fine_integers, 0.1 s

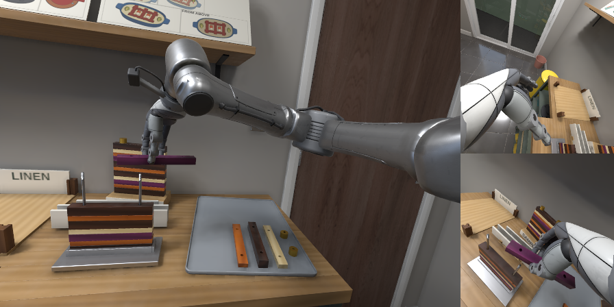R 676 -152 253, 8 13 -99, 95 -33 4, 19, tips 16 32 134, 25 68 135, 6 68 135, -11 67 132. L 575 228 370, 64 -49 -59, -36 -87 33, 104, tips 9 10 133, 25 -112 135, 7 -113 135, -11 -113 131. Base. Camera 195 89 386, 66 -72 -21, -72 -69 9
67627,-15221,25250,-24987,-17883,-2269,1898,1560,3242,13381,2517,6759,13530,618,6762,13514,-1110,6689,13176,57480,22846,37041,24338,-2749,10718,10370,877,988,13310,2491,-11247,13484,651,-11254,13532,-1136,-11326,13128,0,0,0

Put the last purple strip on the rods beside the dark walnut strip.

70017,-10025,25648,-26295,-16182,-2423,374,1561,5145,12780,2391,5854,13236,672,6360,13393,-1100,6298,13026,57485,22921,37041,24319,-2763,10723,10370,877,986,13311,2493,-11249,13484,651,-11251,13532,-1136,-11326,13128,-3,0,-2
